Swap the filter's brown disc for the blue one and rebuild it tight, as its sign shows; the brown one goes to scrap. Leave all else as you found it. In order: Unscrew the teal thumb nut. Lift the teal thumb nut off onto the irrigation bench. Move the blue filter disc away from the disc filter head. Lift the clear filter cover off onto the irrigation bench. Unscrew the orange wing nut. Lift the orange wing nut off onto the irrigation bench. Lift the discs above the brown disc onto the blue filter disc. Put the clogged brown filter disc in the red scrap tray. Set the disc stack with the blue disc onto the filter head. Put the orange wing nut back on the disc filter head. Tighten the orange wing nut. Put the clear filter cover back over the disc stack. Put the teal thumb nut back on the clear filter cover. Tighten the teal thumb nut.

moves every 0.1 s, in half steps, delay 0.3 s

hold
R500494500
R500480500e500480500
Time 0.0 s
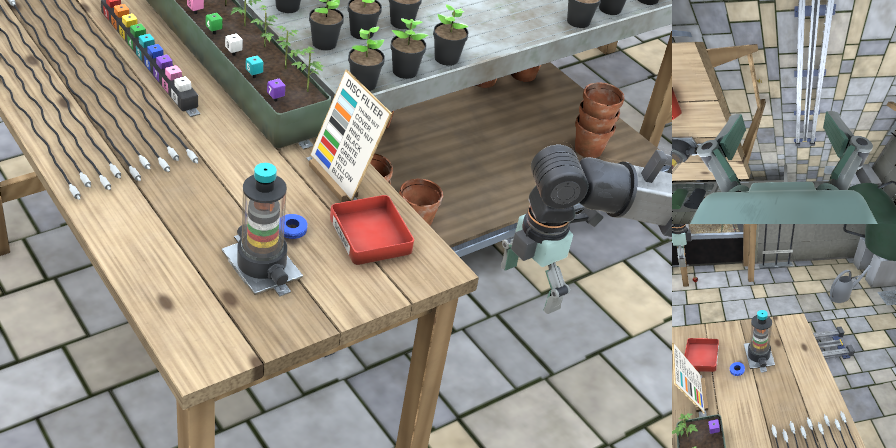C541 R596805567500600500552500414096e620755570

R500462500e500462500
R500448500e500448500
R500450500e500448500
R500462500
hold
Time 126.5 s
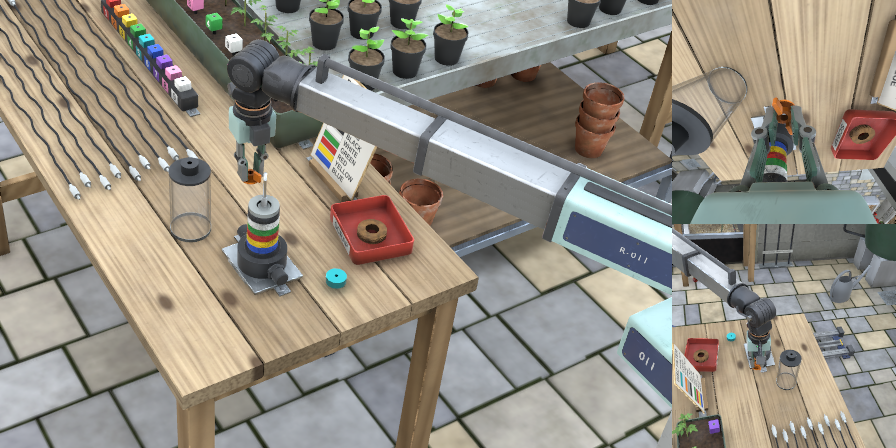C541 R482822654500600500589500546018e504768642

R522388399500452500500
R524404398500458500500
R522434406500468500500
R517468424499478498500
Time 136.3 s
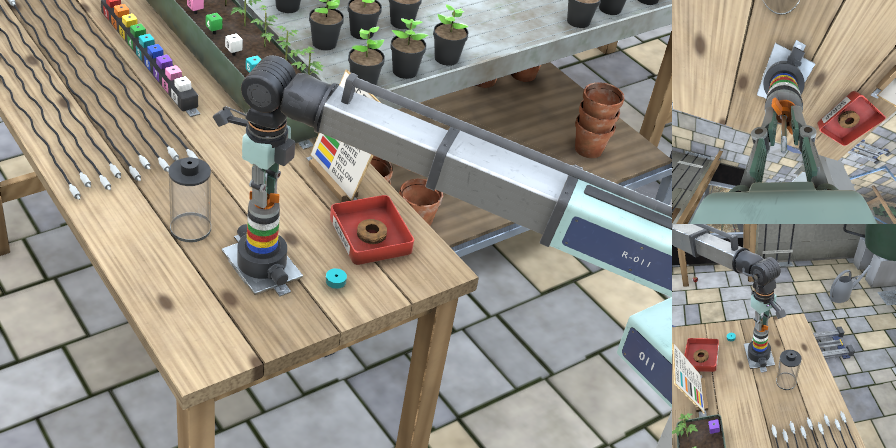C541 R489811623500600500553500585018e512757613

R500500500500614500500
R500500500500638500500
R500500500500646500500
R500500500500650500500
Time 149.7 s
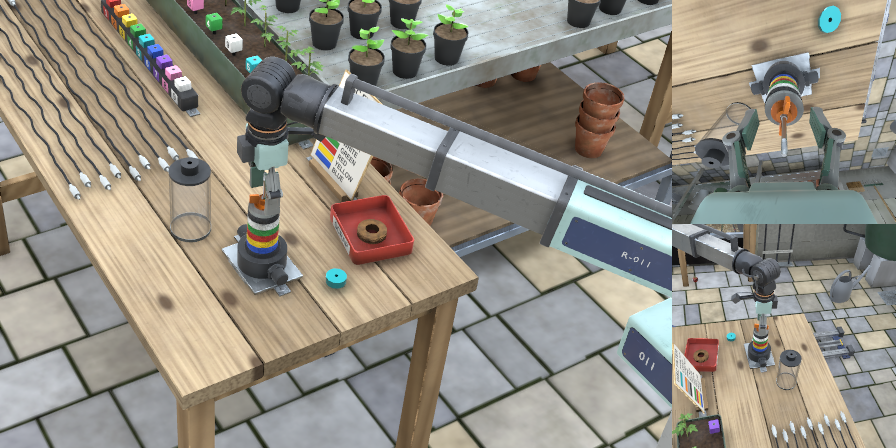C541 R489812623500600500548500412066e512757613

R500500500501342502500
R500500500500344500500
R500500500500344500500
R500500500500360500500
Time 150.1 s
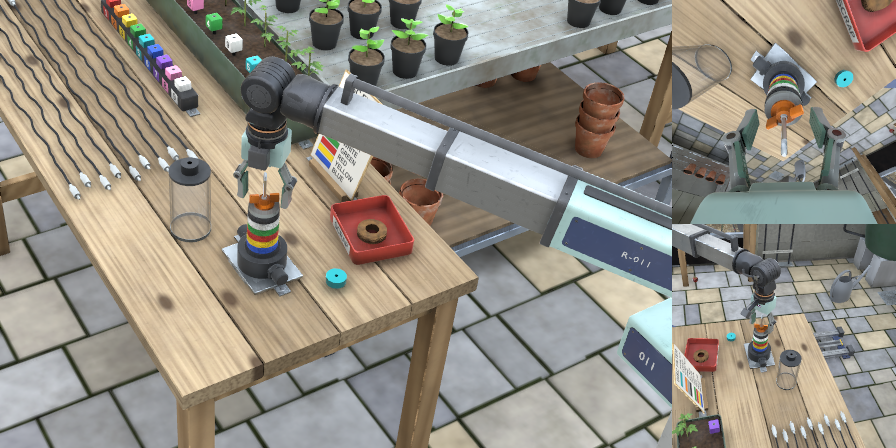C541 R489812623500600500598500482066e512757614

R500500500500390500500
R500500500500428500460
R500500500500464500460
R500500500500486500460
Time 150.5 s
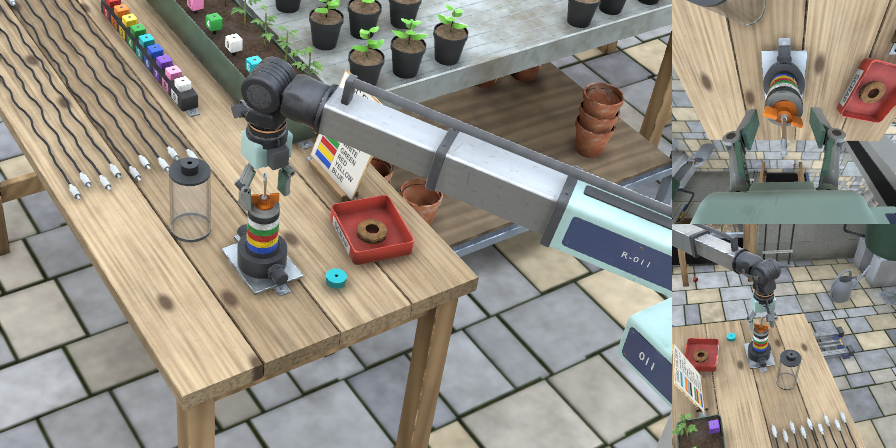C541 R489812623500600500577500564066e512757613

R500500500500496500460
R500500500500500500473
hold
R500500500500526500500
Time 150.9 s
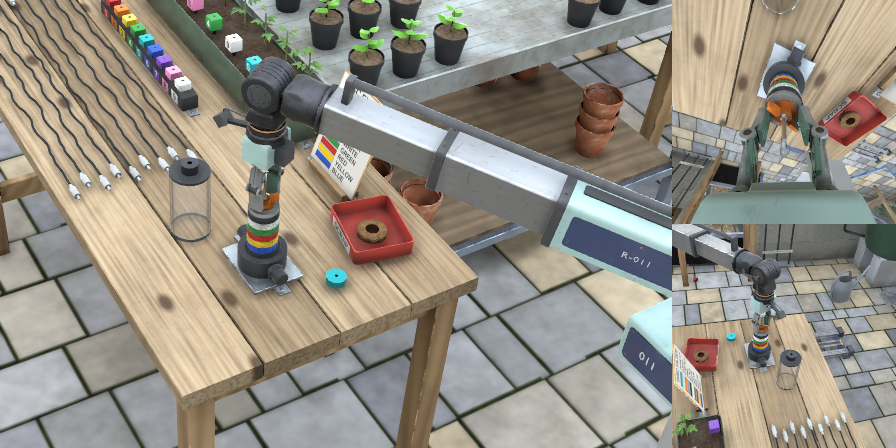C541 R489812623500600500553500585027e512757613

R500502500500570500500
R500502500500614500500
R500502500500640500500
R500502500500648500500
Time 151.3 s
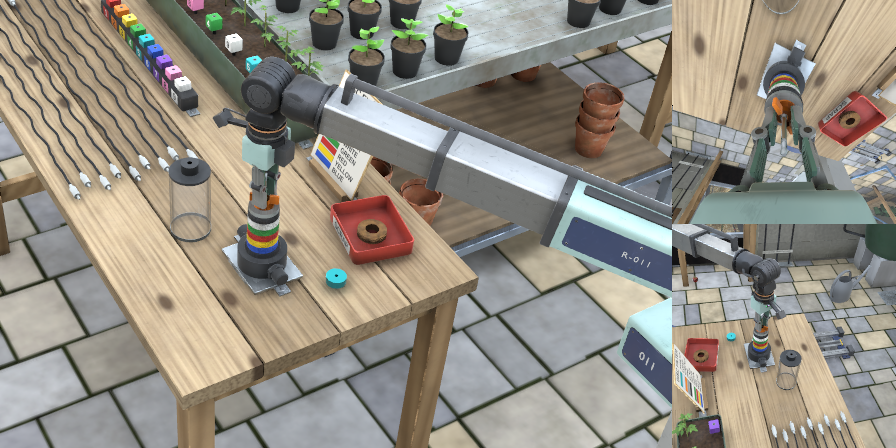C541 R489812623500600500553500585018e512757613

R500502500500650500500
R500502500500650500500
R500502500500650500500
R500502500500650500500
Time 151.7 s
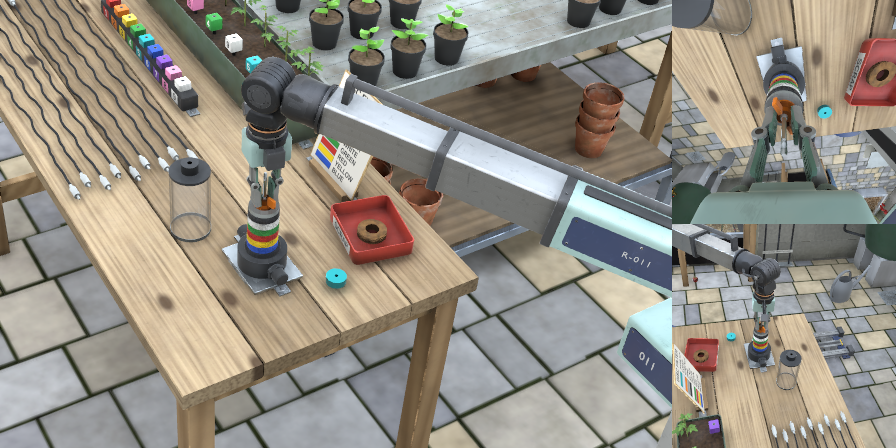C541 R489812623500600500596500529018e512757613

R500502500500650500500
R500502500500650500500
R500502500500650500500
R500502500500650500500
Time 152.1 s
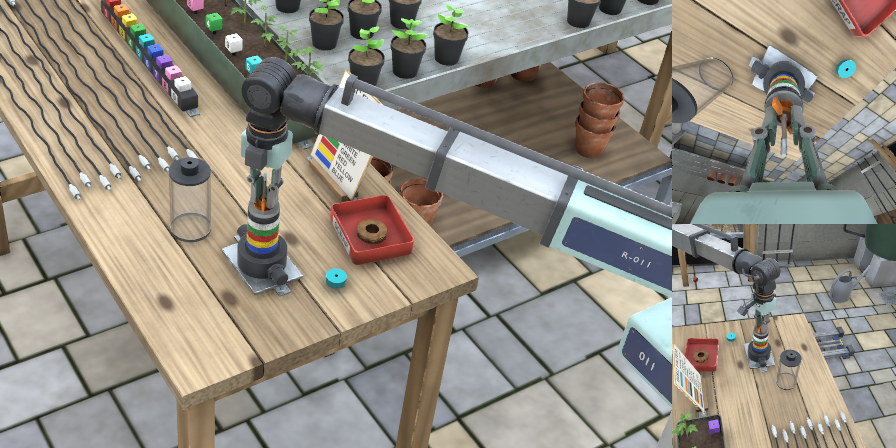C541 R489812623500600500585500447018e512758613

R500502500500650500500
R500502500500650500500
R500502500500650500500
R500502500500650500500
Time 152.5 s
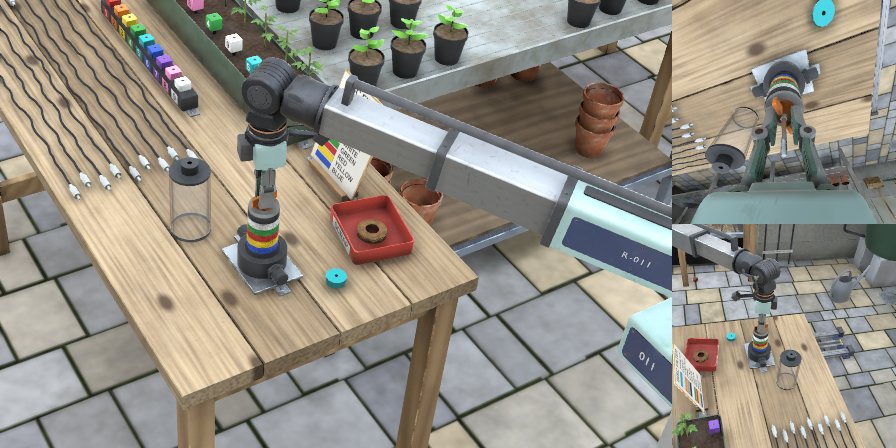C541 R489812623500600500516500401018e512758613

R500502500500650500500
R500502500498650501500
R500502500498650501500
R500502500500650500500
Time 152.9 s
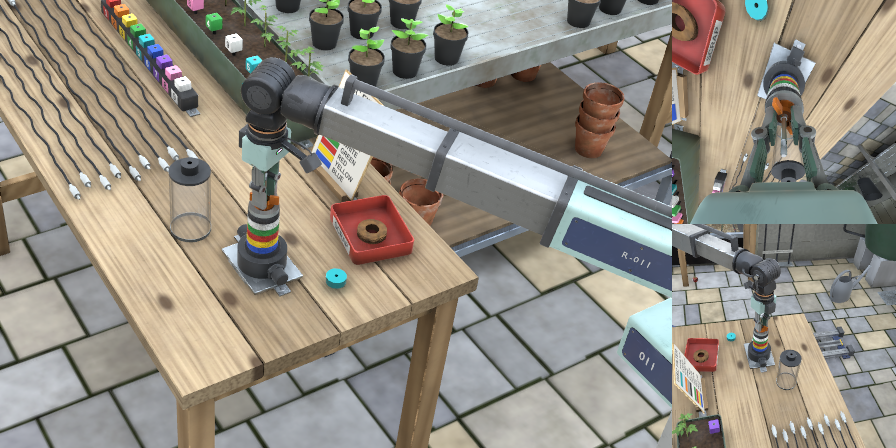C541 R489812623500600500436500423018e512758613

R500502500500650500500
R500502500500650500500
R500502500500650500500
R500502500500650500500
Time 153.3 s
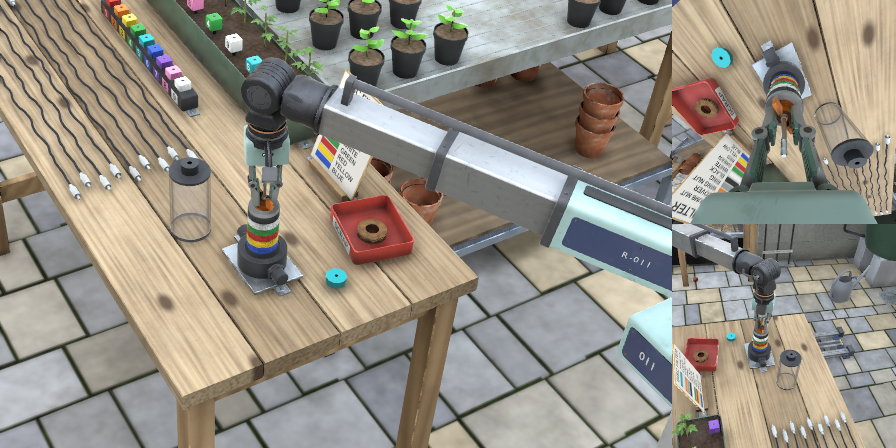C541 R489812623500600500401500487018e512758613

R500502500500650500500
R500502500500650500500
R500502500500650500500
R500502500500624500500
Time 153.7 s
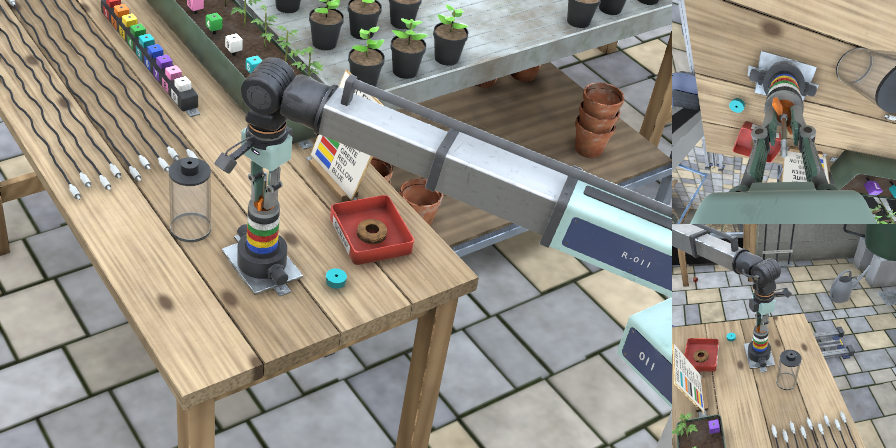C541 R489812623500600500432500574018e512758613

R500500500500580500500
hold
hold
hold
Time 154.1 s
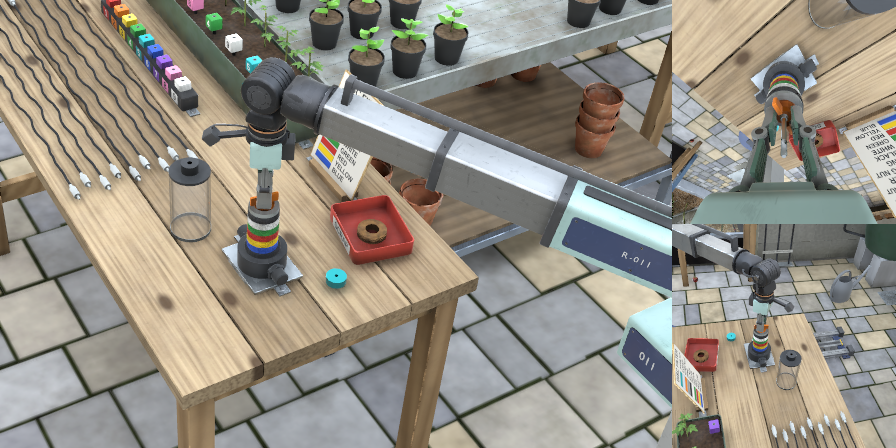C541 R489812623500600500508500600018e512758613

hold
R500500500500500500514
hold
hold
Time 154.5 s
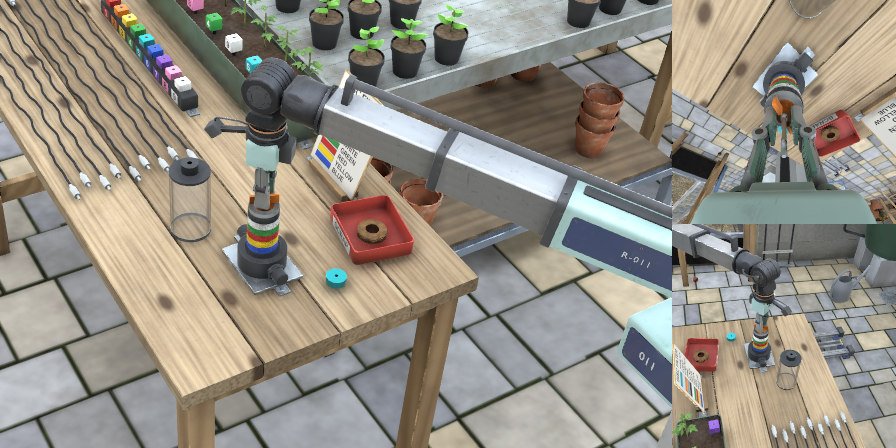C541 R489812623500600500524500597018e512758613

hold
R500500500500492500534
R500500500500454500500
R500500500500412500500
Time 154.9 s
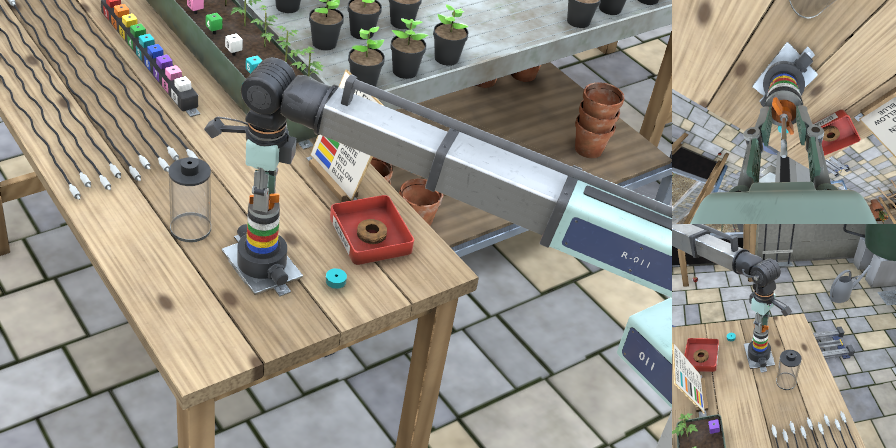C541 R489812623500600500524500597032e512758613

R500500500500378500500
R500500500500364500500
R500500500500360500500
R500500500500358500500
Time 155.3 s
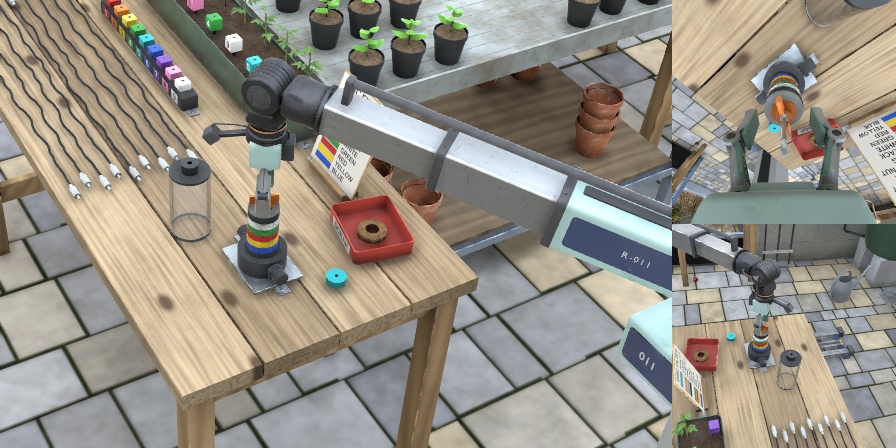C541 R489812623500600500495500600066e512758613

R500500500500358500500
R500500500500358500500
R500500500500358500500
R500500500500358500500
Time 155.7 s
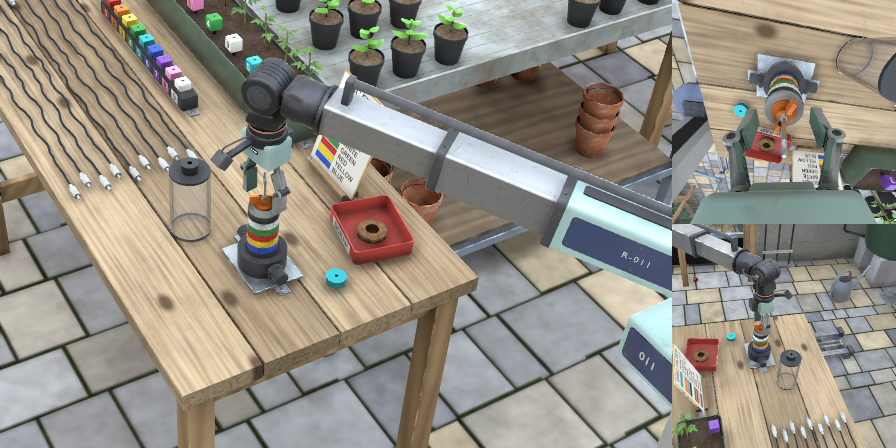C541 R489812623500600500426500567066e512758613

R500500500500358500500
R500500500500358500500
R500500500500358500500
R500500500500364500500
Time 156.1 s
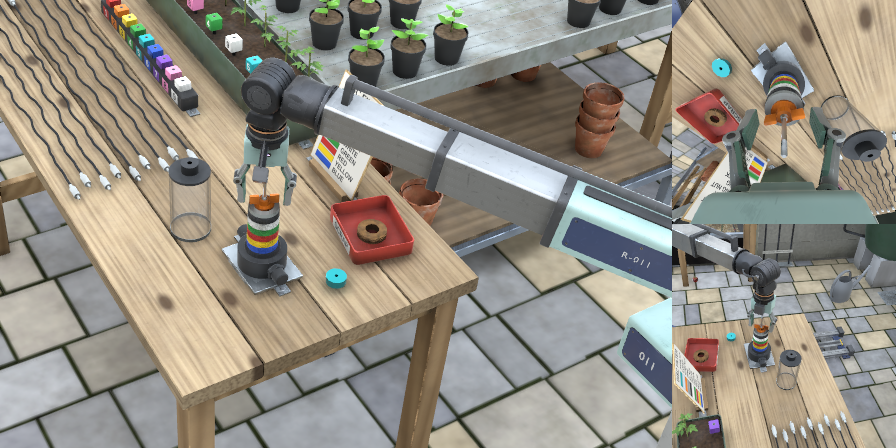C541 R489812623500600500400500492066e512758613

R500500500500394500500
R500500500500430500460
R500500500500464500460
R500500500500484500460
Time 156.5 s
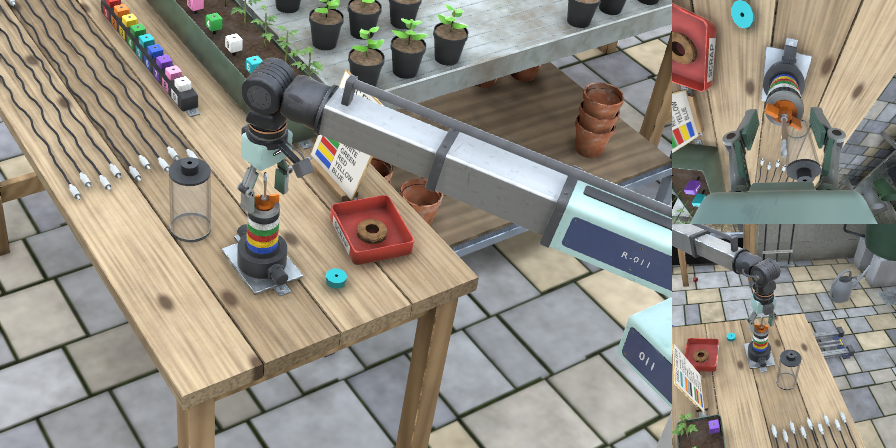C541 R489812623500600500436500423066e512758613

R500500500500496500460
R500500500500500500460
R500502500500500500476
hold
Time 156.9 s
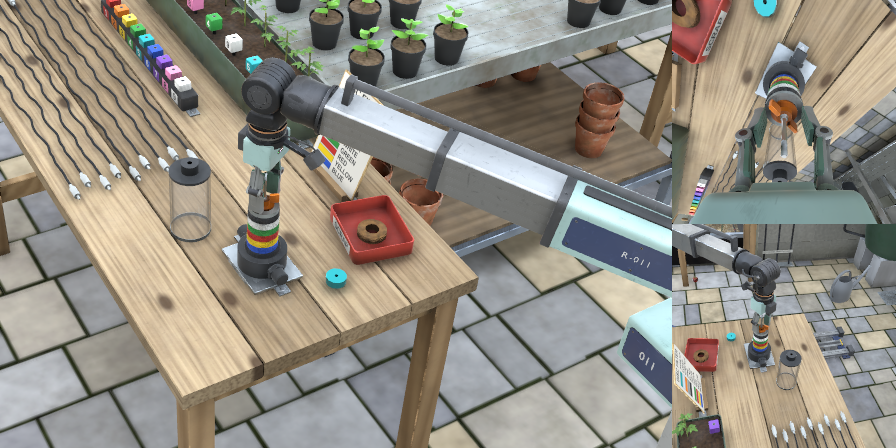C541 R489812623500600500455500411033e512758613

hold
R500502500500506500500
R500502500500532500500
R500502500500562500500
R500502500500586500500
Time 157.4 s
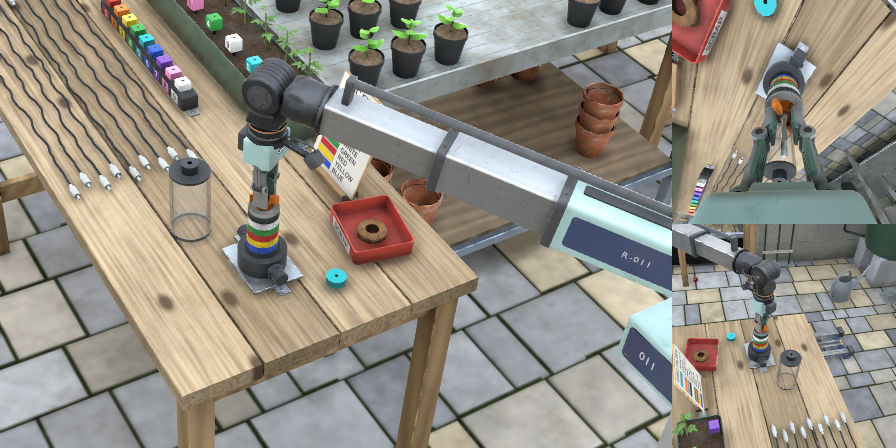C541 R489812623500600500455500411018e512758613

R500500500500594500500
R500500500500586500500
R500500500500572500500
R500500500500546500500
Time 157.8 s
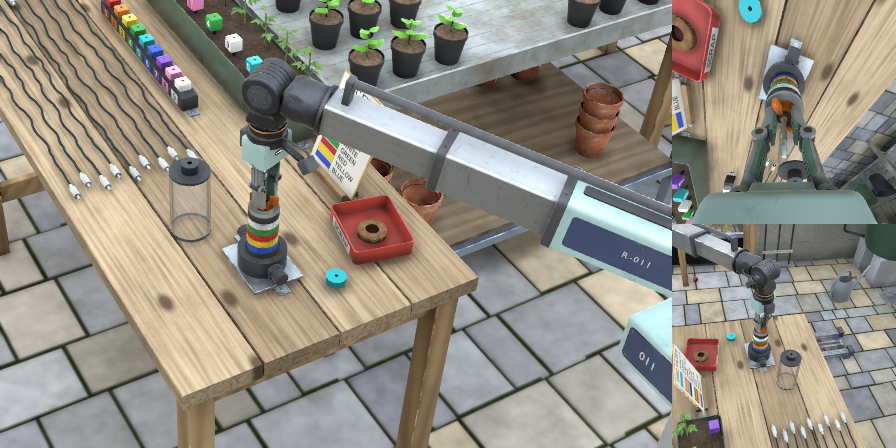C541 R489812623500600500433500426018e512758613

hold
hold
hold
hold
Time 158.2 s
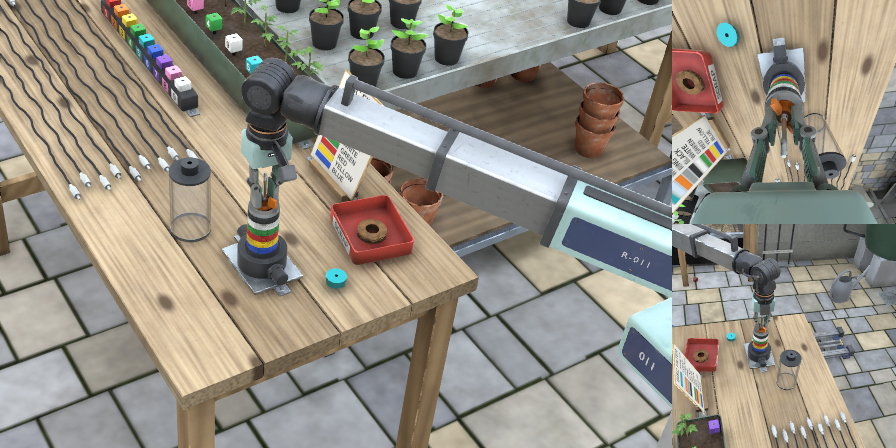C541 R489812623500600500409500458019e512758613

R500500500500510500527
hold
hold
hold
hold
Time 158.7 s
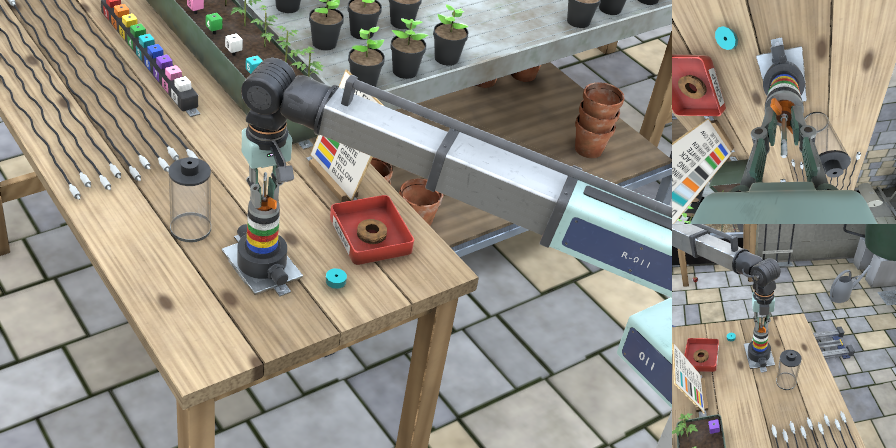C541 R489812623500600500408500461020e512758613

hold
R500490500500500500500
R498468501500496500500
R487450509500486500500
R466440525500470500500
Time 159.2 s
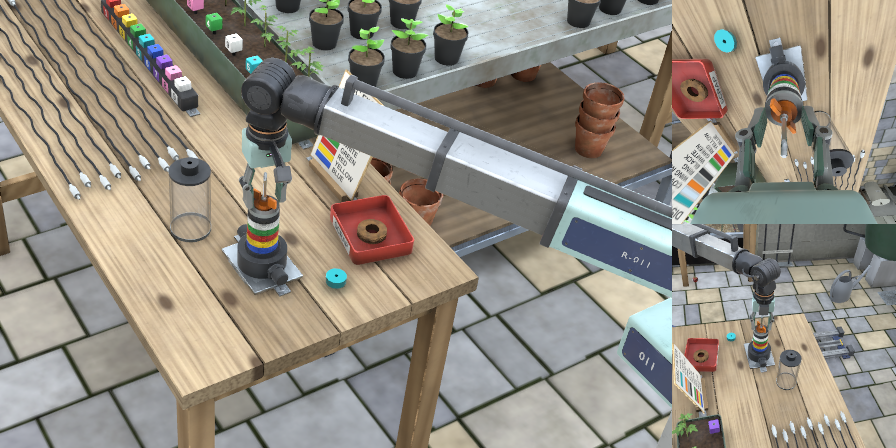C541 R489812623500600500407500464046e512758613

R436444544500448500507
R404452565500424500500
R381464578500408500512
R367478585500404500500
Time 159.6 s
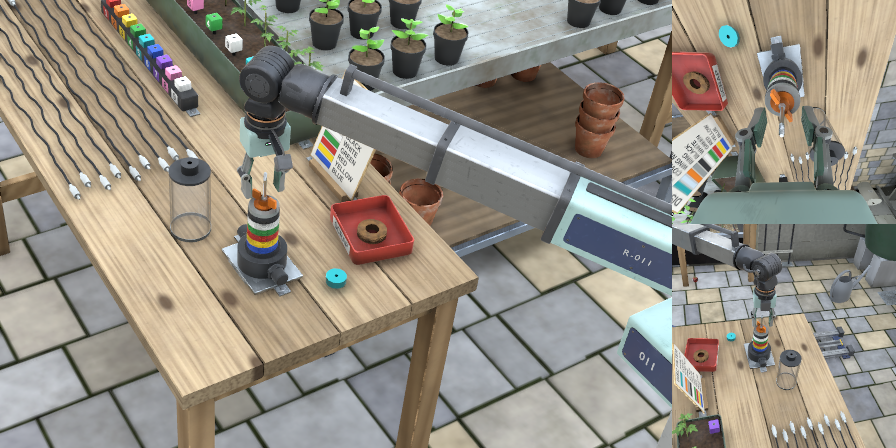C541 R487806624500600500409500458046e510752614

R375492579500414500500
R394508565500432500500
R428522543500454500500
R459532522
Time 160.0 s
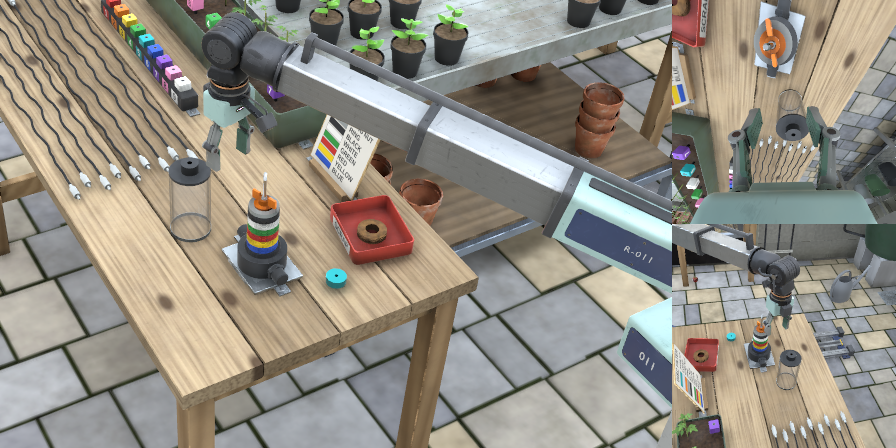C541 R470799636500600500438500422058e493746626

R484530508
R497520502
hold
hold
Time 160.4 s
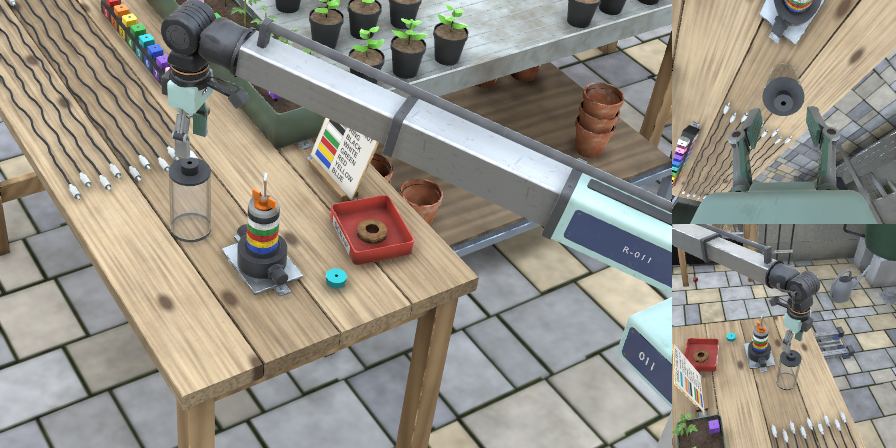C541 R455801644500600500466500406058e478747634

hold
R500524500
R500544500
R500558500
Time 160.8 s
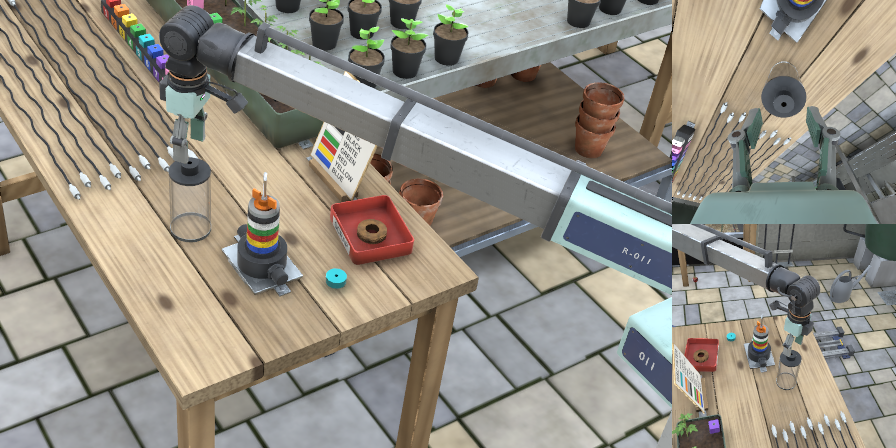C541 R455804645500600500466500406058e478750635

R500554500
R500536500
hold
hold
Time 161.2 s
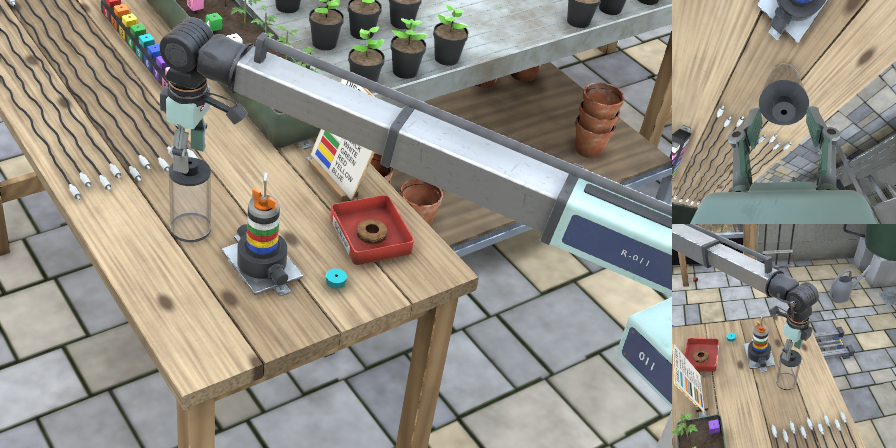C541 R455810645500600500466500406058e478755635

R500500500500498500460
R500500500500498500460
R500500500500500500460
R500500500500500500460
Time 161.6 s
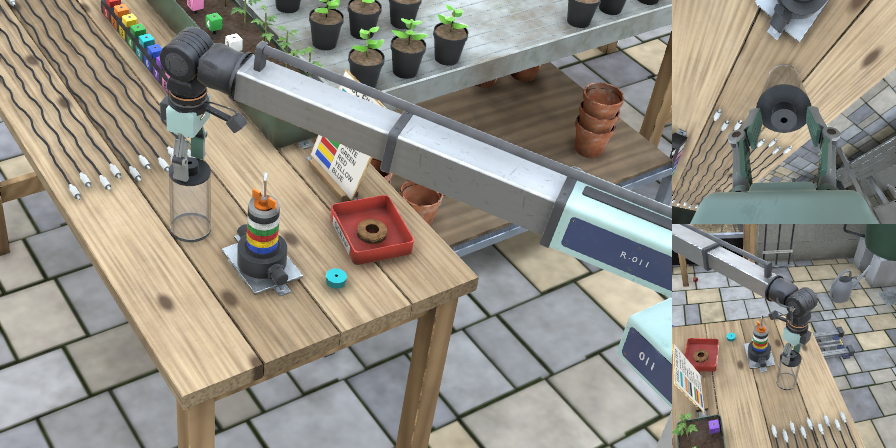C541 R455814645500600500466500406058e478759635

R500500500500500500490
R500500500500500500490
R500500500500500500490
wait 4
R500474500500490500500
R502446499500474500500
R508408495500440500500
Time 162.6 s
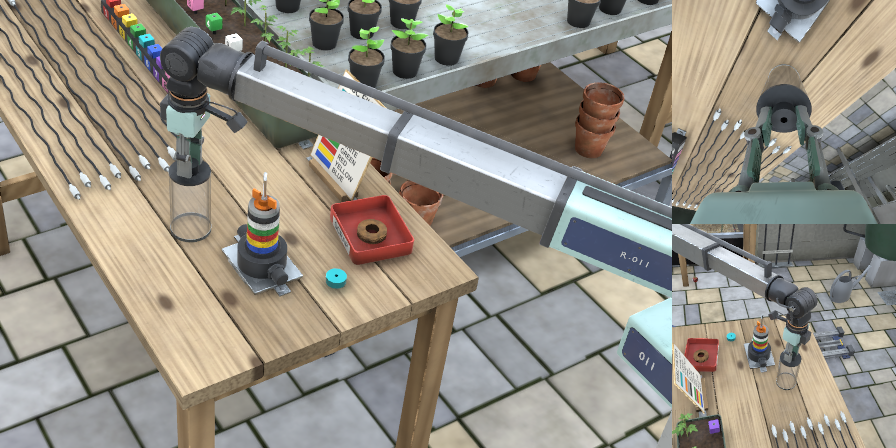C541 R455814645500600500467500406030e478759635

R517382489500408500500
R527366482500384500500
R535360477500374500500
R545362470500370500500
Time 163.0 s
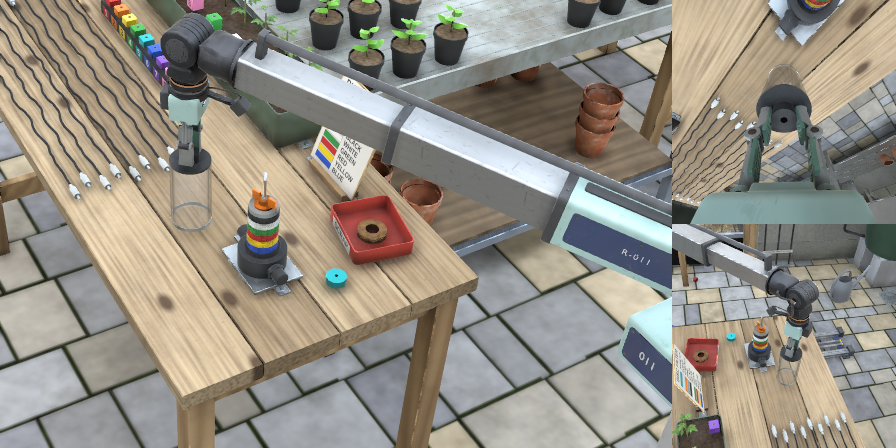C541 R455805644500600500486500401030e478753634

R555364464500368500500
R567368456500370500500
R577374450500374500500
R590386444500382500500
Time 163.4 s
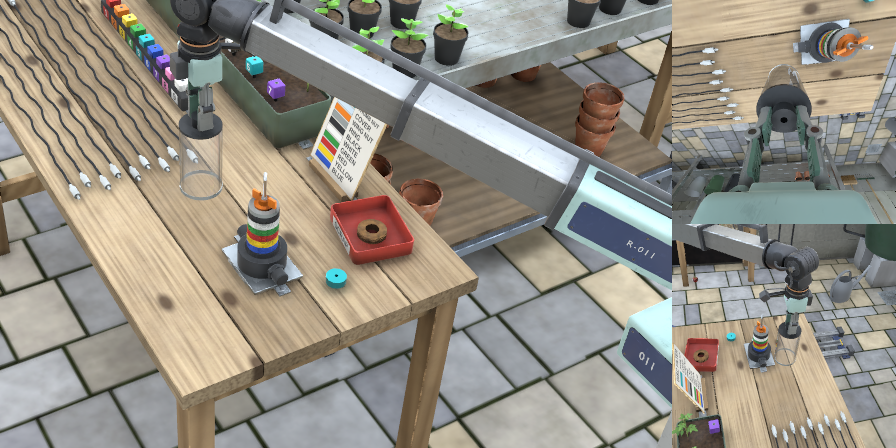C541 R461782640500600500554500416030e483733631

R598402438500394500500
R596432439500412500500
R588464445500432500500
R563498461500454500500
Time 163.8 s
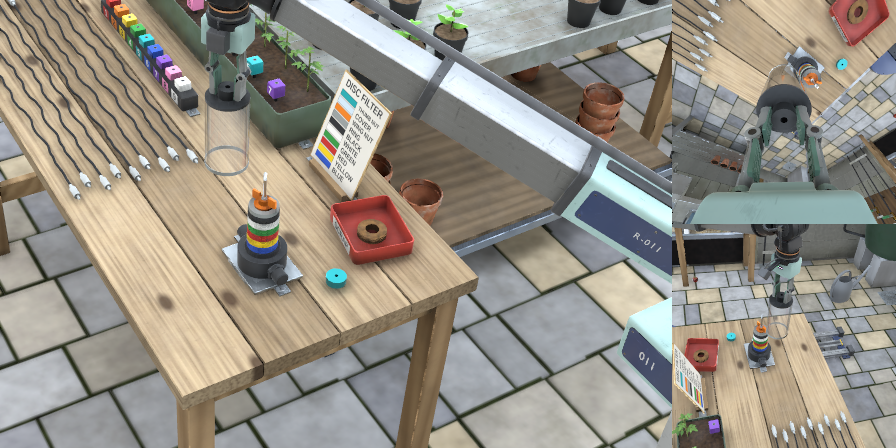C541 R474762632500600500596500471030e494714624

R538516475500472500500
R517520489
hold
hold
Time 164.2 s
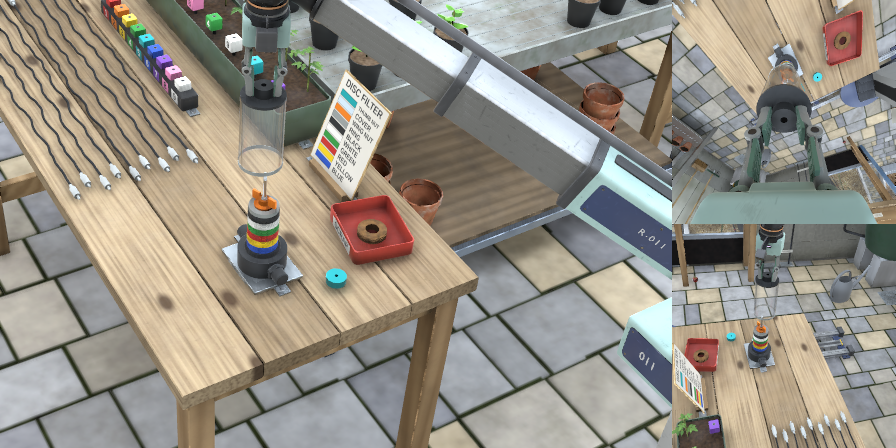C541 R488756624500600500600500508030e509707615

hold
hold
R500518500
R500538500
R500570500
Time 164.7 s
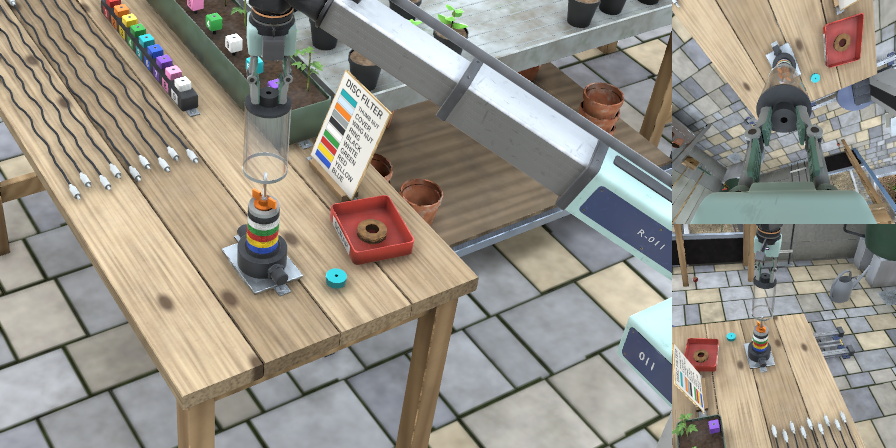C541 R489758623500600500599500512030e511710614

R498594501
R500614500
R500622500
R500612500
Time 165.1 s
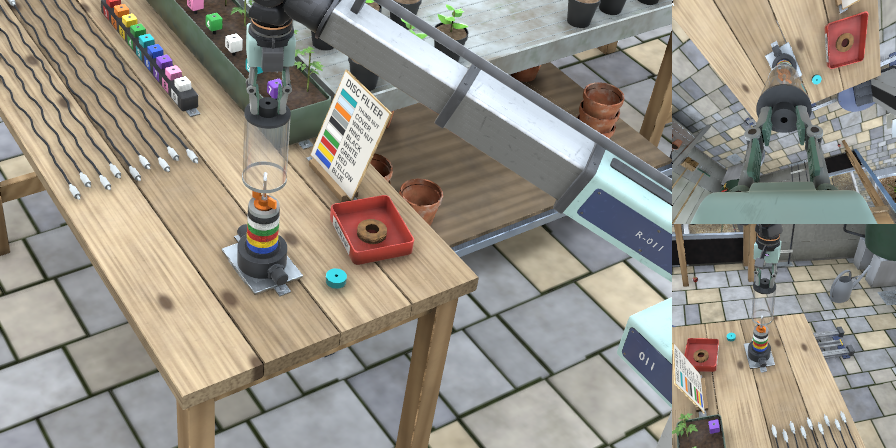C541 R489763623500600500599500512030e511714614

R500596500
R500572500
R500556500
R500542500
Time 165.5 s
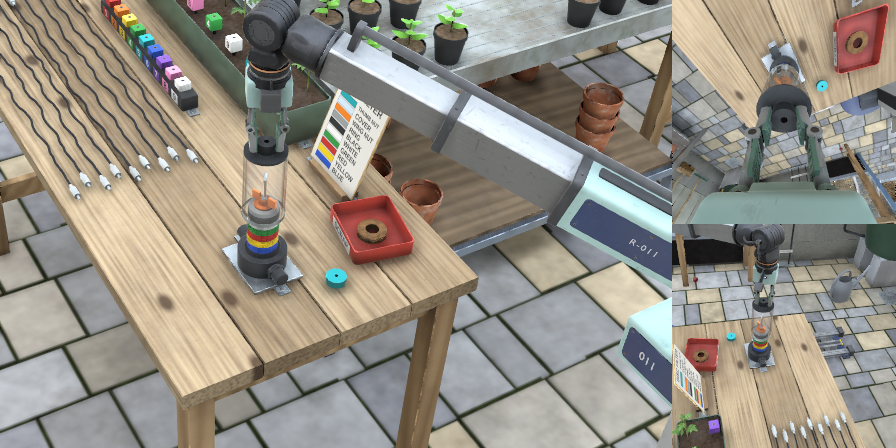C541 R489783623500600500599500512030e512732613

R500536500
R500524500
hold
hold
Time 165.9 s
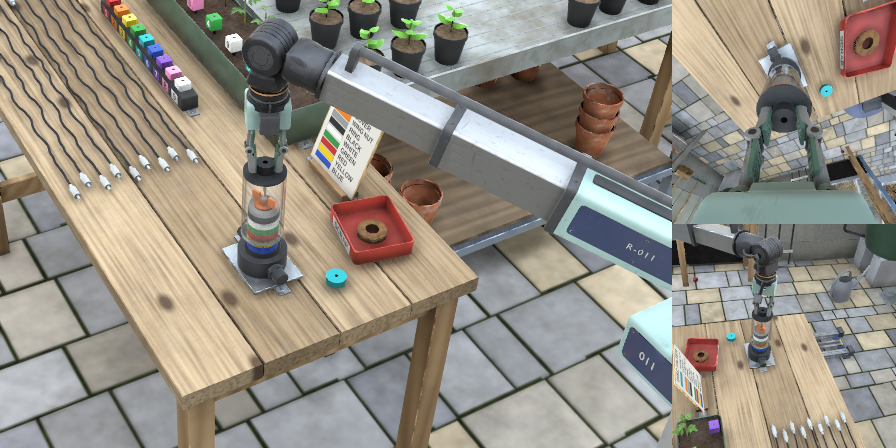C541 R489794623500600500599500512030e512741613

hold
hold
R502514499
R502528499
R502536499
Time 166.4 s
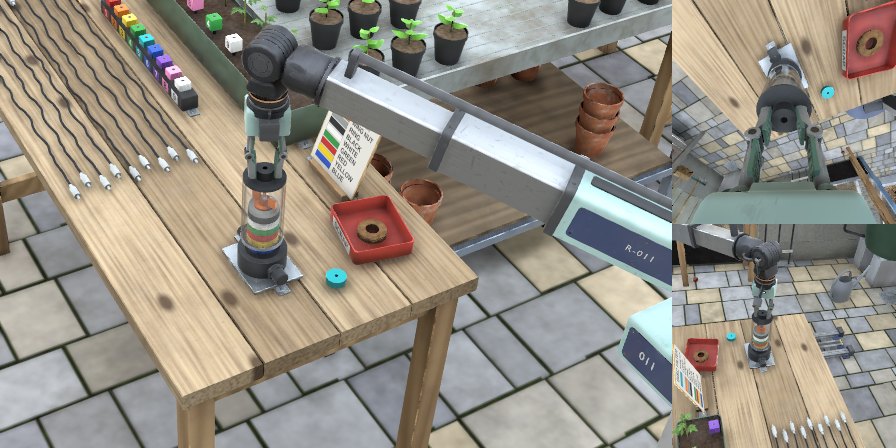C541 R489797623500600500599500512030e512744613

R500532500
R500518500
hold
hold
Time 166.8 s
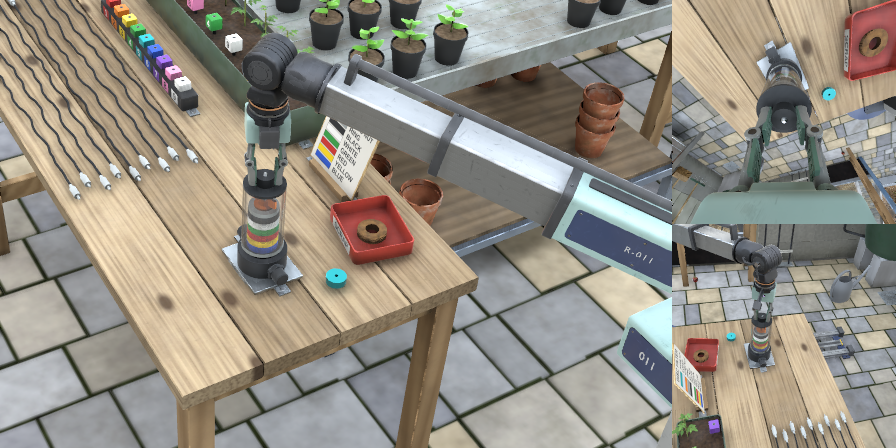C541 R489801623500600500599500512030e512747613

R500502500500500500524
hold
hold
hold
hold
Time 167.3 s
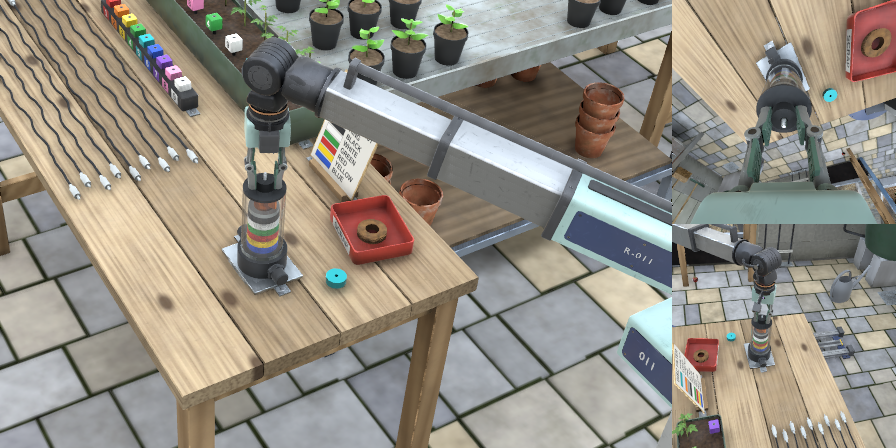C541 R489803623500600500599500512030e512749613

hold
R500498500
R500480500500498500500
R502464496500496500500
R511458488500492500500
